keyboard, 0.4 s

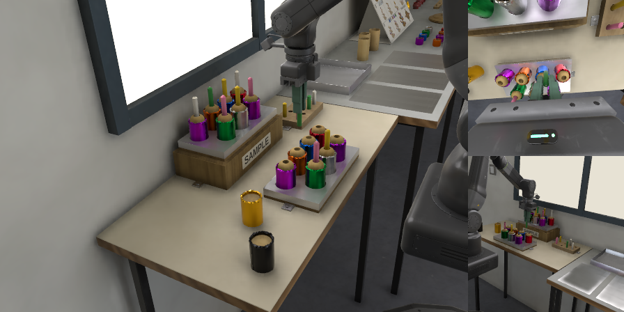R 129 450 994, 0 100 0, 52 0 85, 11. Base. Camera 607, -3 50 86, 100 7 0

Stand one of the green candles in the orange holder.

> a13 f1 s73 x4
